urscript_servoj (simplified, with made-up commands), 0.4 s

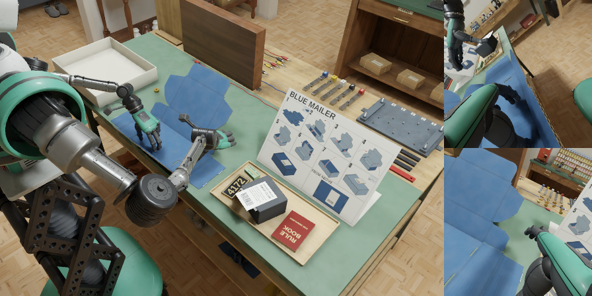R joints 27 60 -49 100 57 -39 34, 478 -238 917, -6 29 -96, 99 10 -4, 96, tips 15 -36 106, 21 130 107, 4 130 108, -13 131 105, -30 123 86. L joints 32 32 -62 90 69 -52 -47, 382 19 843, 0 -1 -100, -10 100 -1, 76, tips 15 -1 125, 24 -92 125, 7 -93 125, -10 -40 66, -21 -39 59. Torso joints 401. Base. Camera -122 -929 1847, 49 51 -71, 72 -69 0
right: servoj([0.4793, 1.0536, -0.8596, 1.7377, 0.9881, -0.6872, 0.5923])
right: rq_move(0)
right: set_thumb([0.015, -0.036, 0.106])
right: set_index([0.021, 0.130, 0.107])
right: set_middle([0.004, 0.130, 0.108])
right: set_ring([-0.013, 0.131, 0.105])
right: set_little([-0.030, 0.123, 0.086])
left: servoj([0.5574, 0.5597, -1.0791, 1.5685, 1.2103, -0.9107, -0.8121])
left: rq_move(53)
left: set_thumb([0.015, -0.001, 0.125])
left: set_index([0.024, -0.092, 0.125])
left: set_middle([0.007, -0.093, 0.125])
left: set_ring([-0.010, -0.040, 0.066])
left: set_little([-0.021, -0.039, 0.059])
set_torso([0.401])
set_base([0.000, 0.000, 0.0000])

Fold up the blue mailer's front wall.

right: set_thumb([0.015, -0.037, 0.106])
right: set_index([0.022, 0.130, 0.108])
right: set_ring([-0.013, 0.131, 0.104])
right: set_little([-0.031, 0.125, 0.084])
left: set_ring([-0.009, -0.040, 0.066])
set_base([-0.007, 0.001, -0.0021])
